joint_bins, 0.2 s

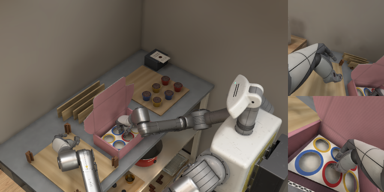R joints 42 12 -50 93 7 -89 63, 663 9 24, 0 0 -100, 100 -2 0, 0, tips 17 39 134, 18 58 135, 7 48 73, -11 44 64. L joints 26 56 -17 107 65 -44 67, 714 308 210, 22 -80 -56, -97 -26 -1, 34, tips 13 -16 134, 16 -85 136, 6 -47 80, -11 -44 72. Torso joints 763. Base. Camera -221 997 1501, 45 -59 -67, -78 -63 4

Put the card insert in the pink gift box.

128 128 128 128 128 128 128 0 129 128 128 128 128 128 128 127 129 128 127 129 128 128 128 128 128 128 128 84 128 128 128 128 128 128 128 128 128 128 128 128 128 128 128 128
